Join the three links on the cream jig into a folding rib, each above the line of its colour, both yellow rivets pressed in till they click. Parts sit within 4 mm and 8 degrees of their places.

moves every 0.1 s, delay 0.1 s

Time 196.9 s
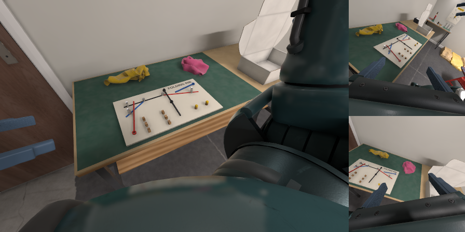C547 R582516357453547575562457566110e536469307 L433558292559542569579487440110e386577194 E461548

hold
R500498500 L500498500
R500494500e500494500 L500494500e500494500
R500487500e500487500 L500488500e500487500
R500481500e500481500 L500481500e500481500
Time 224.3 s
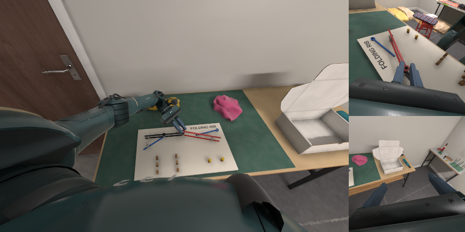C548 R651516214545547575587457475110e585468232 L512646352563553443432503427016e453578323 E524548

hold
hold
hold
hold
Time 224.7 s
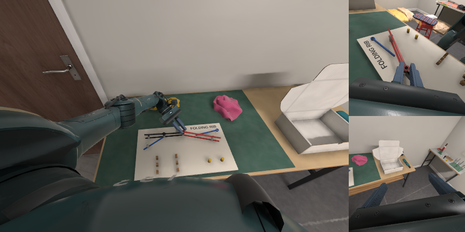C548 R651516214545547575587457475110e585468232 L512646352563552443432503427016e459578323 E524548

hold
L500504500
L500502500501500501510
L499501500501500501509
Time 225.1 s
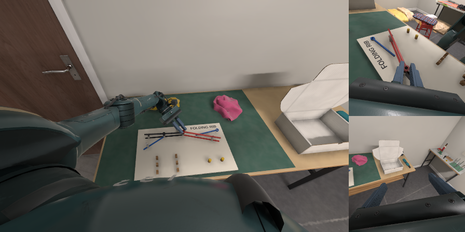C548 R651516214545547575587457475110e585468232 L512646352563553443432503427015e458578323 E524548

L500500500
hold
hold
hold
L501488501500499500500
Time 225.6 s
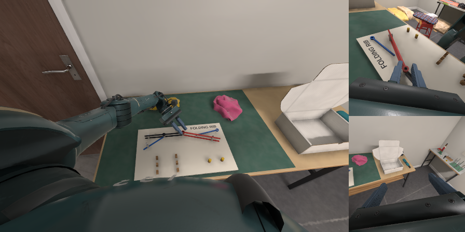C548 R651516214545547575587457475110e585468232 L512647352563554443432503427024e455578323 E524548

L504478501500498500503
L515479503500492501500
L529489505500485501500
L537496506500481501500
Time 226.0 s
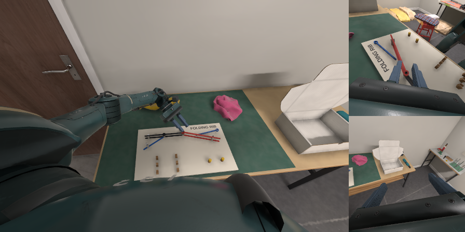C548 R651516214545547575587457475110e585468232 L515640353565554447435503424027e446576324 E524548

L538499507500481501500
L538500507500481501500
L538500507500480501500
L538501507499480501500
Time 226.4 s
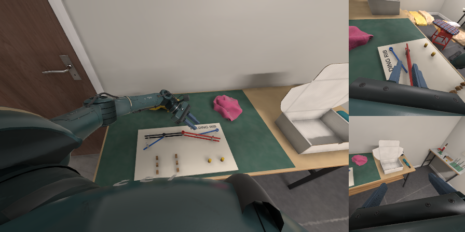C548 R651516214545547575587457475110e585468232 L533639355577556469461502408027e444577323 E524548

L538501507499481501500
L538500507500481501500
L538499507500481501500
L534500507500482502500
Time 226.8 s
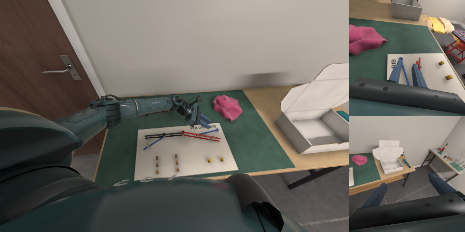C548 R651516214545547575587457475110e585468232 L547639358582557488485500401027e447578323 E524548

L530502505500484501500
L520508504500489501500
L510516502499494501500
L504518502
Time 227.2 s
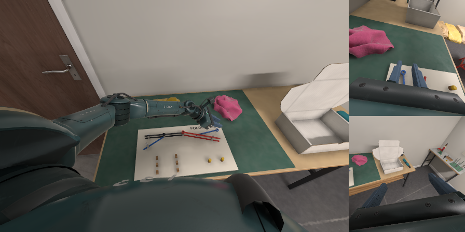C548 R651516214545547575587457475110e585468232 L559641360581558505507500400027e455577324 E524548

L501517500500499500500
L500511500
hold
hold
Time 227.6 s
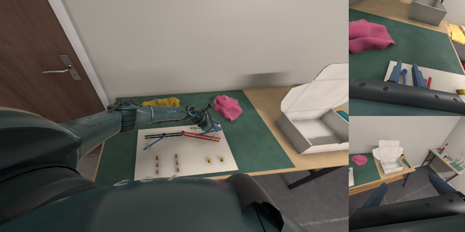C548 R651516214545547575587457475110e585468232 L560647360581558507509500400027e459581321 E524548

hold
L499507500
L499514500
L500515499
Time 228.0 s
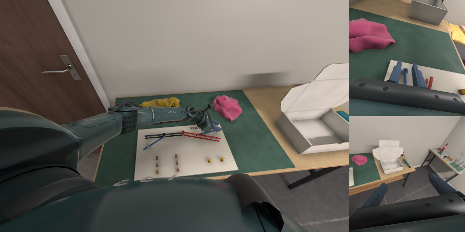C548 R651516214545547575587457475110e585468232 L560649360581558507509500400027e460581320 E524548

L500510500
L500505500
hold
hold
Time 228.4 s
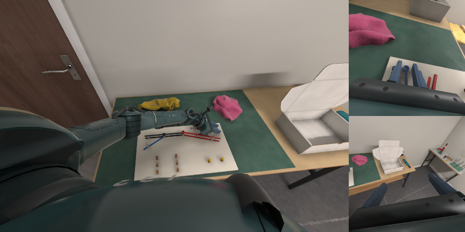C548 R651516214545547575587457475110e585468232 L560653360581558507509500400027e463584317 E524548

L500500500500500500473
hold
hold
hold
hold
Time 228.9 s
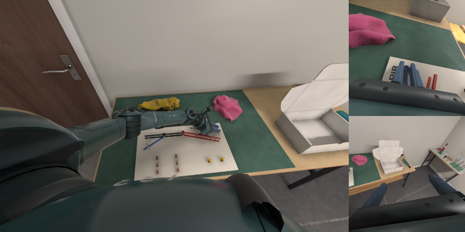C548 R651516214545547575587457475110e585468232 L560653360581558507509500400016e463584317 E524548

hold
L500488501
L499476501501500500500
L490467500501498500500
L477468497500497500500
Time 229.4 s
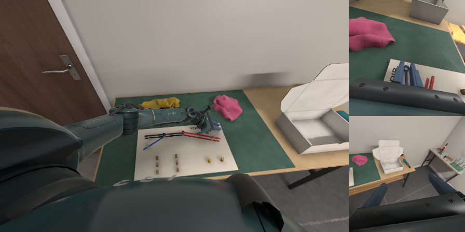C548 R651516214545547575587457475110e585468232 L560648360581558508509500400016e460581320 E524548

L462479495499494500500
L451492493499493500500
L446499491500492499500
L446500492500492499500
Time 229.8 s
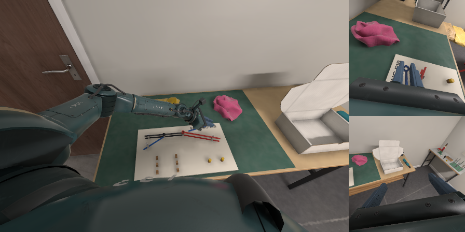C548 R651516214545547575587457475110e585468232 L542639358580559515519500402016e437565329 E524548

L447500492499491500500e468469503
L446500492499491501500e466476497
L445501492500491501500e463482492
L445501493500492500500e461489487
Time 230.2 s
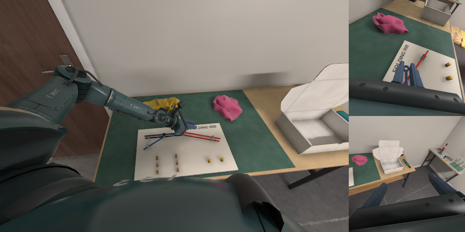C548 R651516214545547575587457475110e585468232 L519640355577559526532500405016e422554328 E524548

L446501493500492500500
L446500493500492500500
L452501493500493500500
L461502495500494500500e468502476
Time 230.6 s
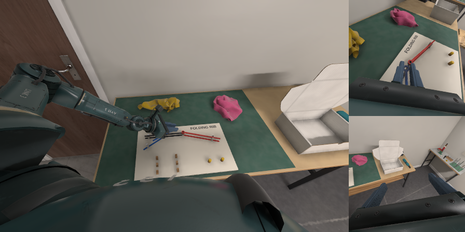C548 R651516214545547575587457475110e585468232 L499639352574559534542500409016e409551322 E524548

L475508497500496500500
L489512498
L498510500
hold
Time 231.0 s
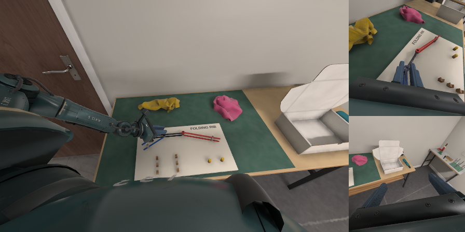C548 R651516214545547575587457475110e585468232 L488642350572558538547500412016e401554315 E524548

hold
hold
L501503500499500500500
L501506500
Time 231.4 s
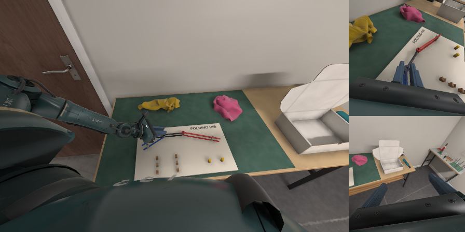C548 R651516214545547575587457475110e585468232 L488643350572558538547500412016e401555315 E524548

L500508500
L499508501
L500507500
L501506500
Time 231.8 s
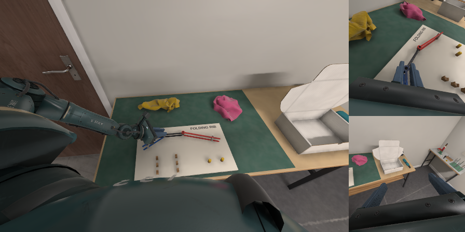C548 R651516214545547575587457475110e585468232 L488647351572559538547499412016e402556316 E524548

L500504500
hold
hold
L499501500500500500510
L499501500500500500508
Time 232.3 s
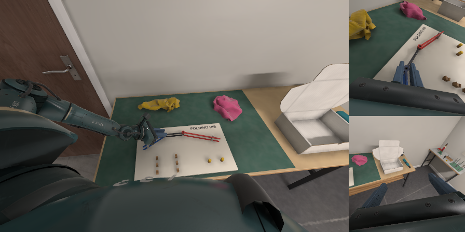C548 R651516214545547575587457475110e585468232 L488648351572559538547499412016e403558316 E524548

hold
hold
L501494500
L501482500
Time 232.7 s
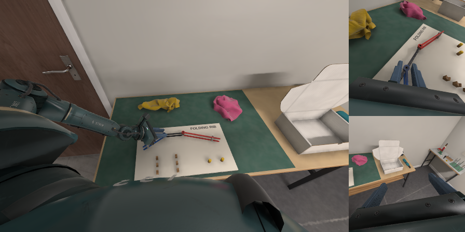C548 R651516214545547575587457475110e585468232 L488648350572559538547499412024e403558316 E524548

L511478494
L527482484500502500503
L540490475500503500500
L545496471500503500500
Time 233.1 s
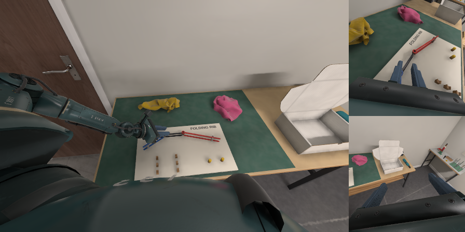C548 R651516214545547575587457475110e586468232 L493641348572558537546499411027e403553317 E524548

L546500470500503500500e533510518
L547501470500503500500e533515514
L547500470500503500500
L547500469500503500500
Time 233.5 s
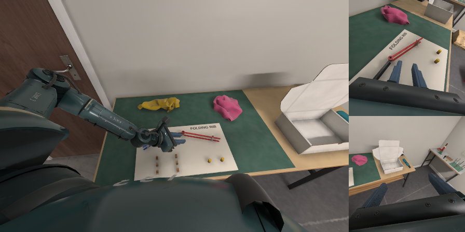C548 R651516214545547575587457475110e585468232 L512640335574558534542499409027e417557325 E524548

L547500470500503500500
L546500470500503500500
L541500473500503500500
L533502479500502500500
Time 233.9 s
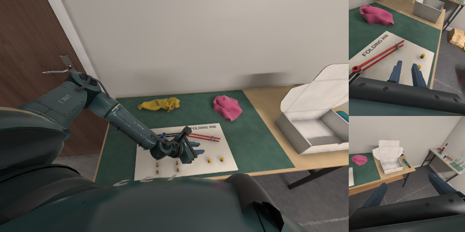C548 R651516214545547575587457475110e585468232 L532640323575559531538500408027e435562329 E524548

L521507486
L510512493500501500500
L502512498
hold
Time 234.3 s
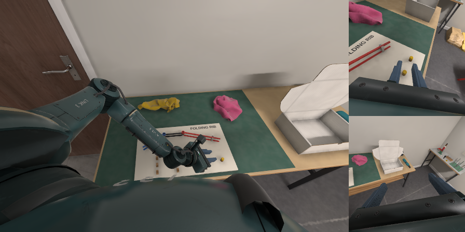C548 R651516214545547575587457475110e585468232 L541643316576559529536500407027e446567329 E524548

hold
L500500501
hold
L500503500
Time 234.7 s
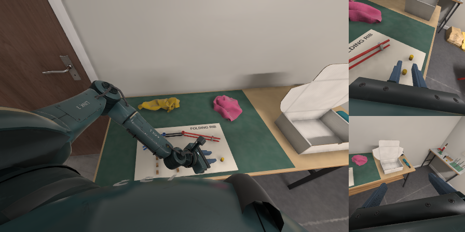C548 R651516214545547575587457475110e585468232 L541644316576559529536500407027e446568329 E524548

L500508500
L499511500
L499510500
L500508500
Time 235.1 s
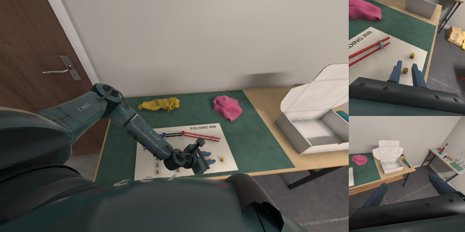C548 R651516214545547575587457475110e585468232 L541648316576559529536500407027e446570328 E524548

L501507500
L500505500
L500502499
L500501500
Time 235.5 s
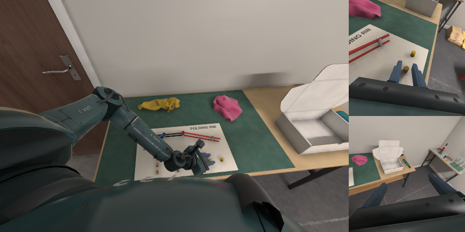C548 R651516214545547575587457475110e585468232 L541650316576559529536500407027e446572327 E524548

L500500500499500500473
L500500500
L500500500500500500500
hold
